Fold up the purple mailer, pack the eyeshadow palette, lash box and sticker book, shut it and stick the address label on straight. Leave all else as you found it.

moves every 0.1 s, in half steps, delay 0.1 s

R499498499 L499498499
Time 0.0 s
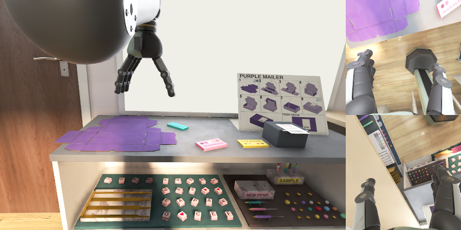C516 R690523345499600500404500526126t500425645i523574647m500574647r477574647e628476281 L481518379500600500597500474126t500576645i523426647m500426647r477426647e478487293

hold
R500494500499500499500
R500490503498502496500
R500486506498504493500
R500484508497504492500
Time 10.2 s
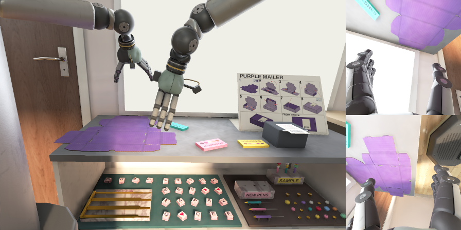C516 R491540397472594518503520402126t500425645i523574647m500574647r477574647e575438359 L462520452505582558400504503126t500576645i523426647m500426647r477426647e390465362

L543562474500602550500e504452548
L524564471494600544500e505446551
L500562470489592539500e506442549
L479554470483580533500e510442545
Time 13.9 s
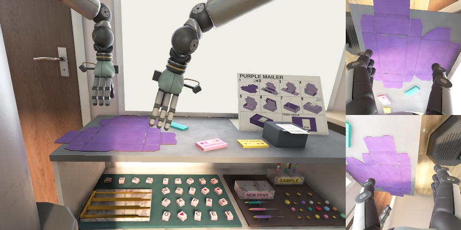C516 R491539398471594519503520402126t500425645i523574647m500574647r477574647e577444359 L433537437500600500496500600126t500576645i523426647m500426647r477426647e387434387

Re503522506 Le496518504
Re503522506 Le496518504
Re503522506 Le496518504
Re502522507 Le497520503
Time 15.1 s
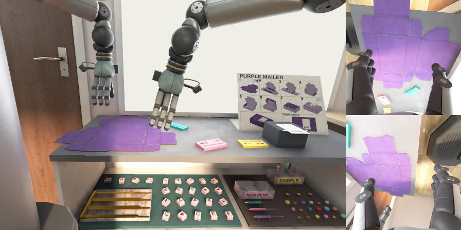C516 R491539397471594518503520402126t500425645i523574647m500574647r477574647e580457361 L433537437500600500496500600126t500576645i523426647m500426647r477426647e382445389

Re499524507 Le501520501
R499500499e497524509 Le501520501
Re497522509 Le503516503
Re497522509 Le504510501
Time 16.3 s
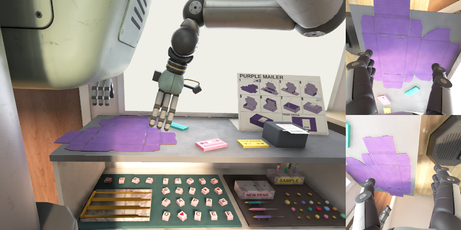C516 R490540397471594518504520402126t500425645i523574647m500574647r477574647e581469364 L433537437500600500496500600126t500576645i523426647m500426647r477426647e380452389

R500502497
hold
hold
hold
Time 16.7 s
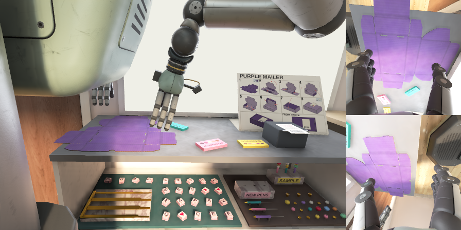C516 R491540397471594518504520402126t500425645i523574647m500574647r477574647e581469364 L433537437500600500496500600126t500576645i523426647m500426647r477426647e380452389

Rt500502500i500498500m500498500r500498500 L502524507e519502504
Rt500505500i500495500m500495500r500495500 L505550521e540502507
Rt500508500i500492500m500492500r500492500 L508574532e555508508
Rt500510500i500490500m500490500r500490500 L510588539e565528509
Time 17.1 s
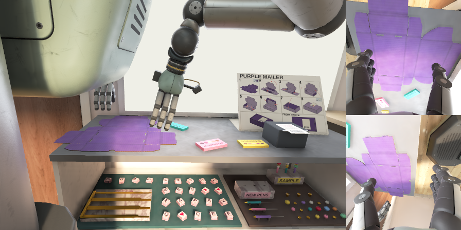C516 R491540397471594518504520402121t500430645i523568647m500568647r477568647e581470364 L434546441500600499496501600126t500576645i523426647m500426647r477426647e386452390

Rt500510500i500490500m500490500r500490500 L509592544
Rt500508500i500490500m500490500r500490500 L510590542
Rt500507499i500489499m500489499r500489499 L507578528
Rt500506500i500489500m500489500r500489500 L503556514
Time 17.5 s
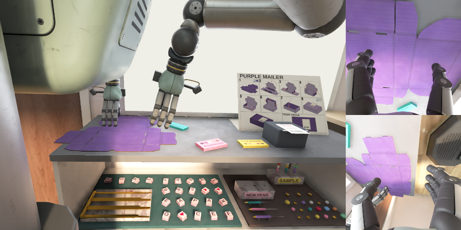C516 R491540397471594518503520402100t500439646i523557647m500557647r477557647e581469364 L436564449500600499496501600126t500576645i523426647m500426647r477426647e398461391

Rt500506500i500489500m500489500r500489500 L500540503
Rt500507499i500489500m500489500r500489500 L499532499
Rt500509500i500489500m500489500r500489500 L497516497
Rt500509500i500495500m500495500r500495500
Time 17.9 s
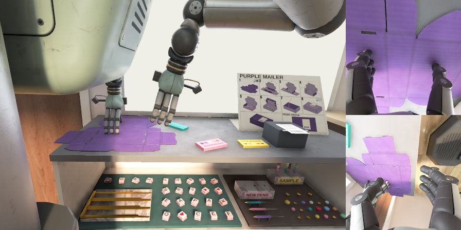C516 R491540397471594518504520402079t500446645i523543647m500543647r477543647e581469364 L436571451500600500496500600126t500576645i523425646m500425646r477425646e405469390

Rt500510500i500495500m500495500r500495500
Rt500510500i500496500m500496500r500496500
Rt500510500
Rt500501500i500497500m500497500r500497500 Li500502501m500502501r500502501
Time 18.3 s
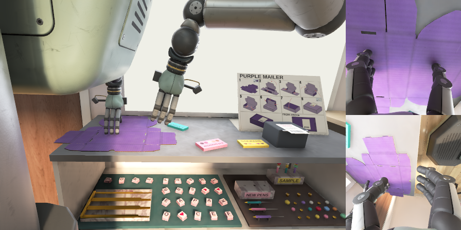C516 R491540397471594518504520402061t500458645i523537647m500537647r477537647e581469364 L436571451500600500496500600126t500576645i523425646m500425646r477425646e405469390

R497498500t500510498i500493499m500493499r500493499
Rt500502500i500499500m500499500r500499500
Rt500503500i500499500m500499500r500499500
Ri500503500m500503500r500503500
Ri500502500m500502500r500502500
Li500502501m500502501r500502501
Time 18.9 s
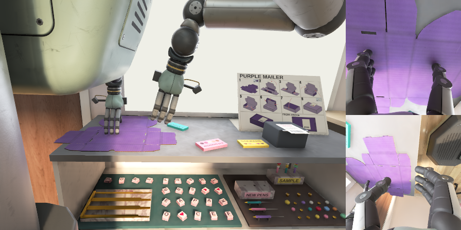C516 R490540397471594518504520402054t500463645i523534646m500534646r477534646e580469364 L436571451500600500496500600126t500576645i523425646m500425646r477425646e405469390

R486506492504500498500e489502512 L497510489
R465518481510500498500e480498525 L498514479
R447530472515500498500e466514537 L499516466
R438536467520500499500e448532541 L498516455t500498501i500501500m500501500r500501500
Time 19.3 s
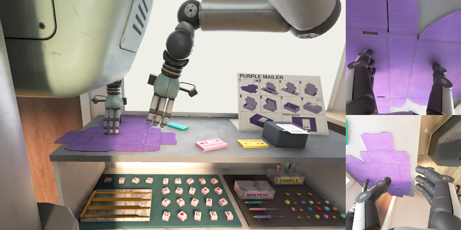C516 R486542395472593523504525403055t500463645i523535646m500535646r477535646e578469367 L436571449500600500496500600126t500578644i523427647m500427647r477427647e403469390

R434542460523500499500e431532550 L500516450501500501500
R431542460523502499500e414522562 L501514449t500496502
R431540463520502499500e395518566 L501514449t500495502
R432540461520500499500e372510567 L500514450i500499500m500499500
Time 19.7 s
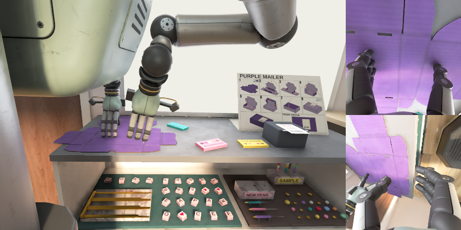C516 R472552388473589537503539408055t500463645i523535646m500535646r477535646e564475378 L437571441500600499495501600126t500579644i523428647m500427647r477427647e395467390

R435538464521500498500e349498567 L499514460t500494503r500499500
R442534468518500498500e335488551 Lt500494503i500499500
R460522476513500498500e369488531 L498514487t500494503
R481510488e432492511 Lt500493503
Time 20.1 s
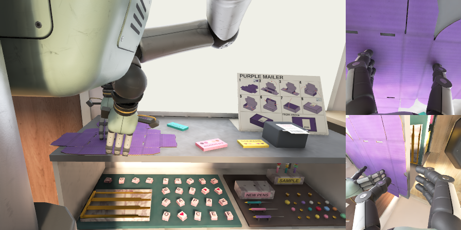C516 R459560381474583549504552414055t500463645i523535646m500535646r477535646e533475391 L437571436500600499495501600126t500577644i523427647m500427647r477426647e390466390

Re485496502
R501498499500500500500 Lm500499500
Li500499500
Lt500492503
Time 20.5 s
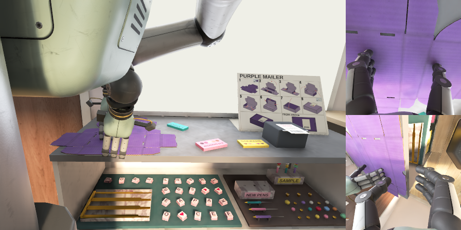C516 R458560380474582550504553415055t500463645i523535646m500535646r477535646e524474393 L437571436500600499495501600126t500577645i523427647m500426647r477426647e389466390

L499514480r500499500
R501498496e503490503 L500514465i500499499
R501498496500498500500e503484503 L500514453t500493502
R500498497 L500516450t500493502
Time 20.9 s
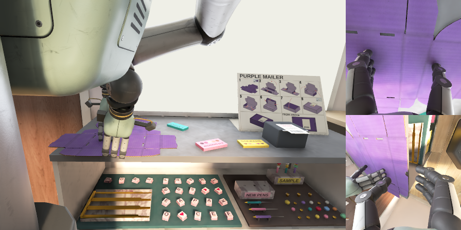C516 R458560380474582550504553415055t500463645i523535646m500535646r477535646e523473393 L437571432500600500495500600126t500576645i523425646m500425647r477425647e388466390

L500514459m500501500r500501500
L499514475i500501501
hold
Lt500493503
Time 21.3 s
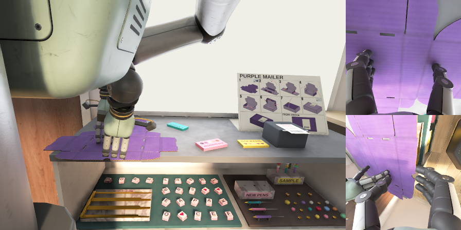C516 R458560380474582550505553415055t500463645i523535646m500535646r477535646e524472393 L437571427500600500495500600126t500576644i523425646m500425646r477425646e384466389

Lm500501500
Li500502500
Lm500502500
R501500496 Li500502501r500501501
Lm500501501
R500498497
Lt500492503
Lt500492504m500502501r500502500
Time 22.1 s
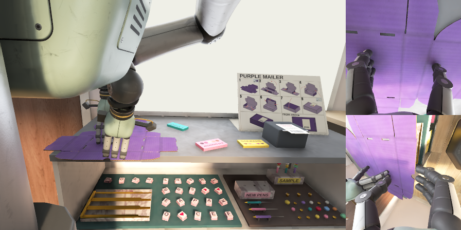C516 R458560380474582550505553415055t500463645i523535646m500535646r477535646e524472393 L437571427500600499495501600126t500576644i523426646m500426646r477426647e384466389

R500502497 L500512492
R500522497 L498498493
R499544499 L499484499
R500558506e542530487 L495488517
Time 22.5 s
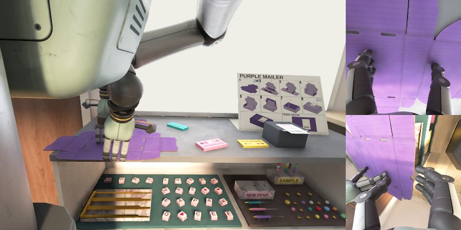C516 R458566380474583550505553415055t500463645i523535646m500535646r477535646e526476392 L437570427500600500496500600126t500572647i523427647m500427647r477427647e383465389

R500558514e539508490 L494498533t500499500i500499500m500499500r500499500
R498532531e530482495 L497516524t500504498
R497502541e523462502 L499524507t500506497
R497474533499500501500 L497520497t500506497
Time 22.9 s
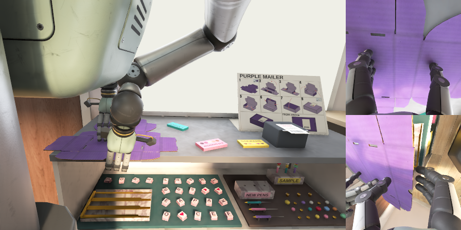C516 R458573386474582551505553416055t500463645i523535646m500535646r477535646e531477391 L437571432500600500496500600126t500572647i523426647m500426647r477426646e386465390

R495454520494500500500 L497518497
R496448521487500499500 L497518497t500505498
R497450530480500498500r500496500 Lt500504498i500501499
R497456541476502499500 Lt500504498i500502500
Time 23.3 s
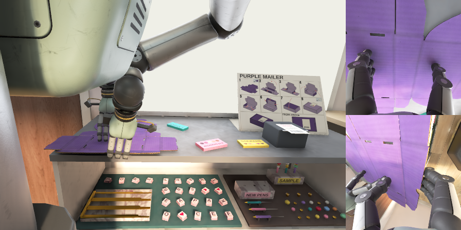C516 R458565390474586545505547412057t500463645i523535646m500538647r477541647e535469392 L437571432500600499496501600126t500575645i523425646m500425646r477425646e387466390

R496466551473502500500m500497500r500492499 Lm500502500r500501501
R495476558476502499500m500495500r500491499
R495486561482502499500i500496500r500491499 Lt500502500i500502501r500501501
R496498554489500500500m500494500r500491500e507490498
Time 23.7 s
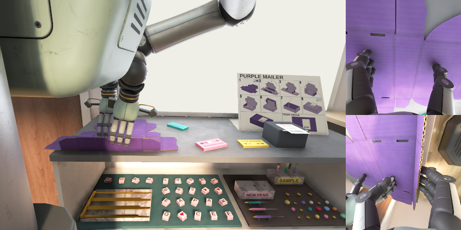C516 R457560400475593529505531405058t500463645i523540647m500539647r477538647e541460391 L437571432500600499495501600126t500577644i523425646m500426646r477426647e387466390

R496504545492500500500i500494499m500493499r500493499 Lt500500501m500501501
R498504528i500493499r500494499 Lt500498501m500501501
Ri500491499m500494499r500497499
Ri500491499r500499500 L497516494501500501500t500497501
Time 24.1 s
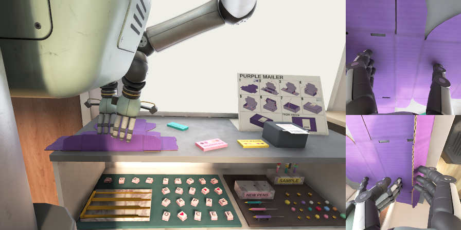C516 R457560407475594523505525403055t500463645i523540647m500536646r477531646e542459391 L437571432500600499495501600126t500579644i523426646m500426646r477426647e387466390

R499500504i500490500r500502501 Lt500497501r500501500
Ri500490499r500504501 Lt500496501i500502501
Ri500489499 Lm500502501
Rr500503500 Lt500495502
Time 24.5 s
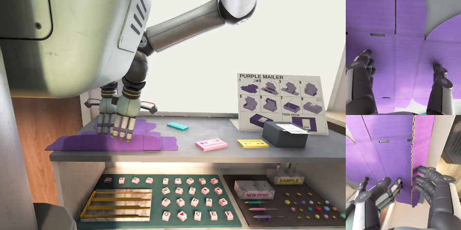C516 R457560407475594523505525403053t500463645i523539647m500534646r477533647e542459391 L437572433500600499495501600126t500578644i523425646m500425646r477425646e387466390

R498504493503502497500i500489499m500498500 L496508493t500494502i500505501m500504501r500504501
R499516463501502490500i500488499 L496486493t500491501i500508500m500507500r500507500
R499528436498502485500i500490499m500501500 L497474494t500488501i500510500m500510500r500510500
R497530424498502482500m500503500 L498478496t500488501i500510500m500510500r500510500
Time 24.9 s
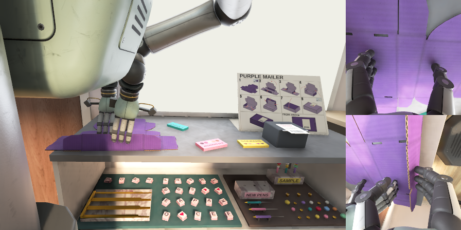C516 R457563402480595523505524403052t500463645i523530646m500532646r477535647e539460392 L436570432500600499495501600123t500572645i523432647m500431647r477431647e386466390

R498522432498502485500i500503500 Lt500490500i500510500m500510500r500510500
R499512460i500507501 L500496497t500492500i500510500m500510500r500510500
R502504489500500497500i500507501 Lt500494500i500511500m500511500r500511500
Ri500505501 Lt500494500i500511500m500511500r500511500
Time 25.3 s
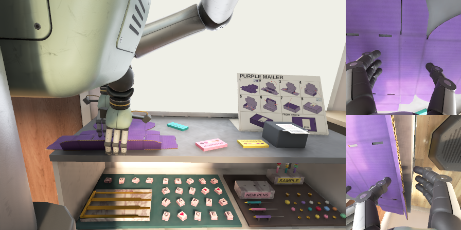C516 R457567391488597522506523403054t500463645i523532646m500535646r477536647e528463394 L436568432500600500495500600099t500561645i523444647m500444647r477444647e385464390

Lt500493500i500511500m500511500r500511500
Lt500492500i500511500m500511500r500511500
Lt500491500i500512500m500512500r500512500
Lt500491500i500512500m500512500r500512500
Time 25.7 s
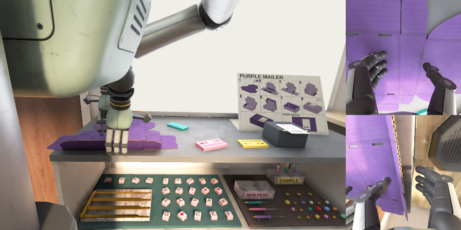C516 R457567391488597522507523403054t500463645i523535647m500535646r477536647e528463394 L436568432500600500495500600079t500553645i523458647m500457647r477457647e385464390

Lt500490500i500512500m500512500r500512500
Lt500490500i500511500m500511500r500511500
Lt500490500i500505500m500505500r500505500
Ri500499500 Lt500490500i500504500m500504500r500504500
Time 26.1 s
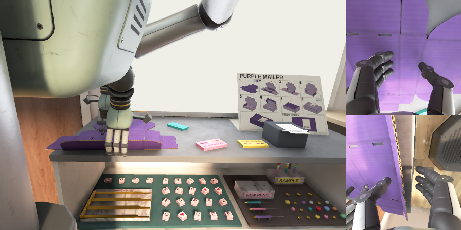C516 R457567391488597522507523403054t500463645i523535647m500535646r477536647e528463394 L436568432500600500495500600055t500543646i523471647m500471647r477471647e385464390

Rt500504500i500496500m500497501r500496500 L499478499501498499500t500490500
Rt500505500i500494500m500495501r500495500 L494448500500494497500t500489500m500502500r500502500
Rt500505500i500494500m500495500r500495500 L479434505495482490500t500493498i500504499m500505499r500505499
Rt500505500i500494500m500494500r500495500 L461440510489466479500t500484495i500509498m500509498r500509498
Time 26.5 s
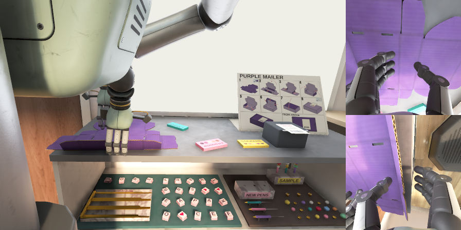C516 R457567391488597522507523403048t500466645i523531647m500532647r477532647e528463394 L435561432502600500492501600041t500532646i523474647m500473647r477473647e383461390

Rt500505500i500494500m500494500r500495500 L447456513488454472500t500497500i500499500m500499500r500499500
Rt500506500i500494500m500495500r500495500 L441470516486450471500t500500501i500497501m500497501r500497501
Rt500506500i500494500m500494500r500495500 L442480515485450469500
Rt500506500i500494500m500494500r500495500 L445482515488452469500m500498500
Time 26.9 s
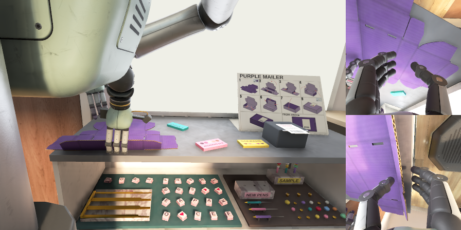C516 R457567391488597522507523403036t500471645i523524647m500526647r477527647e528463394 L424552436523597494460515590034t500526645i523475646m500475647r477475647e366460385

Rt500506500i500494500m500494500r500495500 L445482515488452469500r500499500
Rt500506500i500494500m500494500r500495500 L445482515486450471500
Rt500506500i500494500m500494500r500495500 L447482513486450471500
Rt500506500i500494500m500494500r500495500 L447482513488450469500
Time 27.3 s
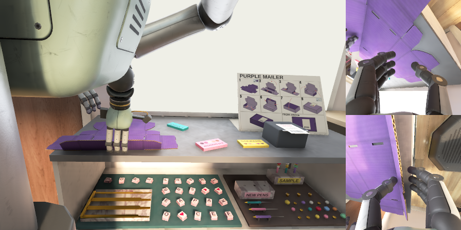C516 R457567391488597522507523403023t500478645i523517647m500518647r477521647e528463394 L413549440545589498435535568036t500527645i523474647m500474647r477474647e350466377

Rt500506500i500494500m500494500r500495500 L447484513486450468500
Rt500506500i500494500m500494500r500495500 L447486513485450469500
Rt500506500i500493500m500494500r500495500 L447490519483452468500
Rt500506500i500493500m500494500r500495500 L453498524479456467500
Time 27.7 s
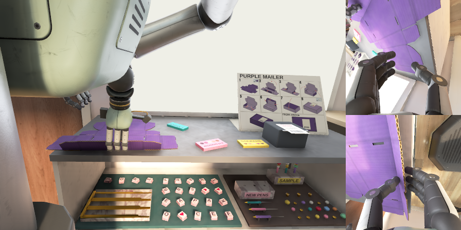C516 R457567391488597522507523403009t500484645i523510647m500511647r477515647e528463394 L401545443564577509426557536036t500527645i523474647m500474647r477474647e338472366

Rt500506500i500495499m500494500r500495500 L466512528475468468500
Rt500506500r500495500 L478526532473480470500e550514546
Rt500501499m500497499r500495500 L493536534474490473500e587506573
Rm500498499r500495500 L497534533477496478500e615506582
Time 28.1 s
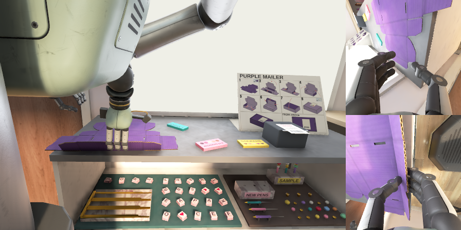C516 R457567391488597522507523403001t500489646i523506647m500507648r477509647e528463394 L394549450578562510437577508036t500527645i523474647m500474646r477474647e340477367

Rt500508497i500496498m500495498r500497499 L497532530480498481500e631526573
Rt500518492i500491496m500491496r500494496 L496514521490500488500e604532547
Rt500526486i500487494m500486494r500489494 L500500506497502494500
Rt500527485i500486493m500485493r500487494
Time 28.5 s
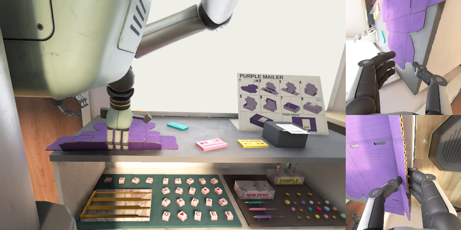C516 R457567392488597522507523403000t500491645i523505647m500506647r477508646e528462394 L394554456585553503447585498036t500527645i523474647m500474646r477474647e365481381

Rt500525485m500484492r500487494 L501498493500500500500
Ri500485493
Rt500524486
hold
hold
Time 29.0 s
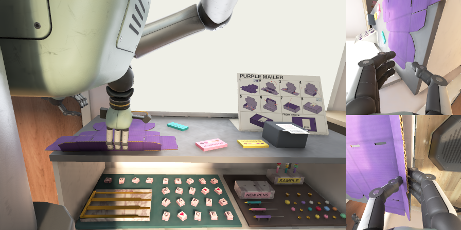C516 R457567391488597522507523403000t500491644i523505647m500506647r477508646e528463394 L394554456585553503447585498036t500527645i523474647m500474646r477474647e365481381

R504500498 L506496497
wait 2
R501500499
hold
R501498499
R501484499
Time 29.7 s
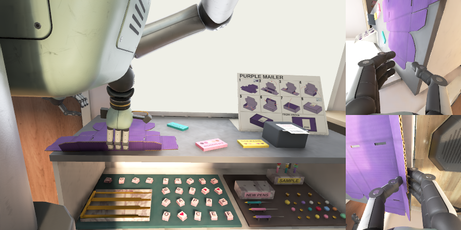C516 R457567391488597522507523403000t500491644i523505647m500506647r477508646e528463394 L394554456585553503447585498036t500527645i523474647m500474646r477474647e365481381

R500468500499500501500e504474498
R500462506493500504500 L503496494
R499464513488500510500
R501470517485500513500
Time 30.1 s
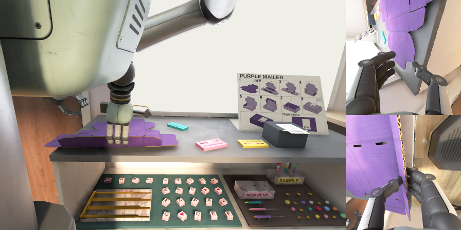C516 R457562392487597520506521402000t500491645i523505647m500506647r477508646e530458394 L394554456585553503447585498036t500527645i523474647m500474646r477474647e365481381

R502476518484500515500
R499480518484500515500
R499482518484500515500
R498482517484500515500
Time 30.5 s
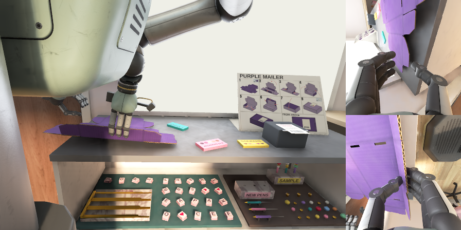C516 R456556396476597507504508400000t500491645i523505646m500506647r477508646e543457390 L394554456585553503447585498036t500527645i523474647m500474646r477474647e365481381

R499482516486500515500
R502488510490500510500
hold
hold
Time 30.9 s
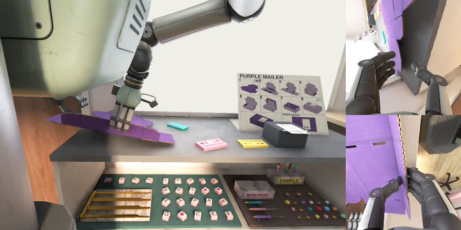C516 R456553399468595499504501400000t500491645i523504646m500506647r477508646e547458389 L394554456585553503447585498036t500527645i523474647m500474646r477474647e365481381

hold
Rt500524487r500486493
L506498497
L517502508496498502500
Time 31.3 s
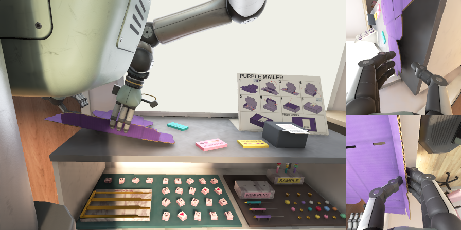C516 R456553399468595499504500400000t500491645i523504646m500506647r477508646e548458388 L394554456585553503447585498036t500527645i523474647m500474646r477474647e365481381

L532506522492494500500
L546510527492494500500e548530507
R501498499 L550512525492494500500e541530503
L550512517e523522499
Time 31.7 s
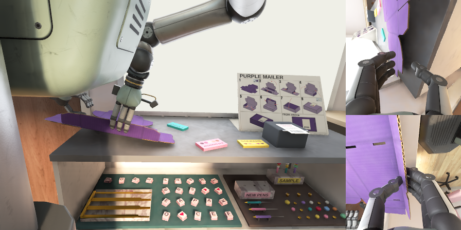C516 R456554399468595499504500400000t500491645i523504646m500506647r477508646e547458389 L401556461585553502447584492036t500527645i523474647m500474646r477474647e374486383

L548512507e510512498
L544514500e504508498
L545514498500498500500
L545512498
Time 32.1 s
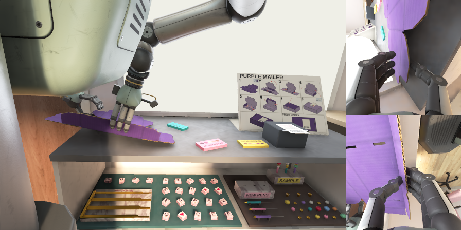C516 R456553399468595499504500400000t500491645i523504646m500506647r477508646e547458389 L410560464584553502447584490036t500527645i523474647m500474646r477474647e375487383

L542510499
L527506495
L508500494
hold
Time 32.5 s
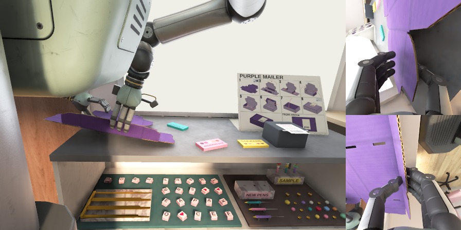C516 R456553399468595499504500400000t500491645i523504646m500506647r477508646e547458389 L418563464584553503447584489036t500527645i523474647m500474646r477474647e379489383

L501496493
hold
hold
hold
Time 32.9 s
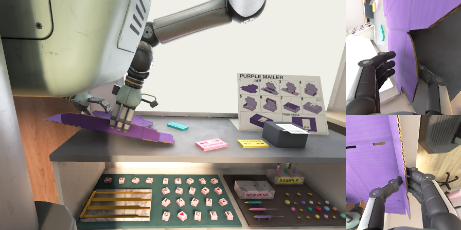C516 R456553399468595499504500400000t500491645i523504646m500506647r477508646e547458389 L418563464584553503447584489036t500527645i523474647m500474646r477474647e379489383

hold
hold
L500494492
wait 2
L501496493
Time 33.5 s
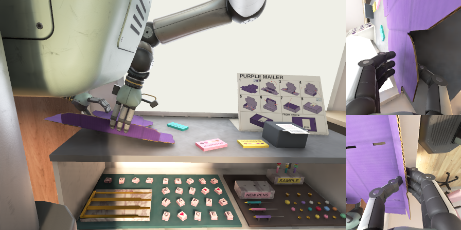C516 R456553399468595499504500400000t500491645i523504646m500506647r477508646e547458389 L418562464584553503447584489036t500527645i523474647m500474646r477474647e378488383

hold
Lt500497500i500504500m500503500r500504500
Lt500495500i500505500m500505500r500505500
Lt500495500i500505500r500505500
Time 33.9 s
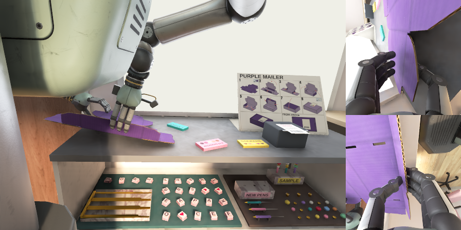C516 R456553399468595499504500400000t500491645i523504646m500506647r477508646e547458389 L418562464584553503447584489035t500527645i523475647m500474646r477475647e377488383

Lt500495500i500505500m500505500r500505500
Lt500495500i500505500m500505500r500505500
Lt500495500i500505500m500505500r500505500
Lt500495500i500505500m500505500r500505500
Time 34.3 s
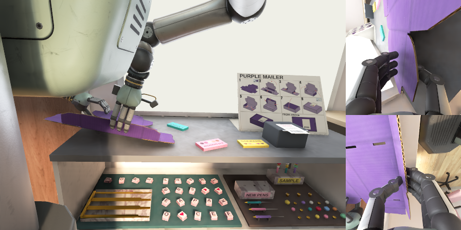C516 R456553399468595499504500400000t500491645i523504646m500506647r477508646e547458389 L418562464584553503447584489023t500521645i523481647m500480647r477481647e377488383

Rt500523487i500486493r500485492 Lt500495500i500505500m500505500r500506500
Lt500495500i500506500m500505500r500506500
Lt500495500i500506500m500505500r500506500
Lt500495500i500506500m500505500r500506500
